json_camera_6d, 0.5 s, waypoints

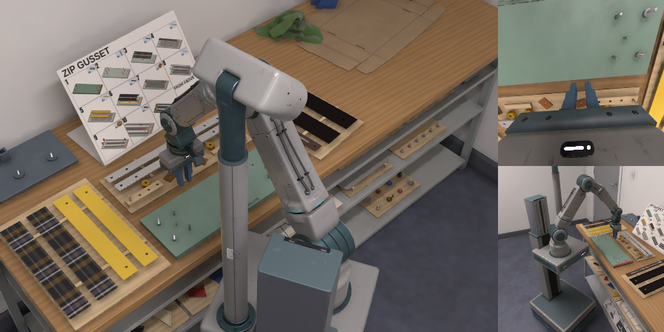R -175 36 1783, 0 69 73, -75 48 -45, 15. Base. Camera 1379, 0 -69 -72
{"arm": {"position": [-0.175, 0.036, 1.783], "rotation": [0.658, 0.547, -0.517, -0.753, 0.479, -0.452], "gripper": 0.015}, "base": [0.000, 0.000, 0.000]}

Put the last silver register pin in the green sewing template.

{"arm": {"position": [-0.321, 0.062, 1.760], "rotation": [0.660, 0.549, -0.514, -0.752, 0.477, -0.455], "gripper": 0.015}, "base": [0.000, 0.000, 0.000]}
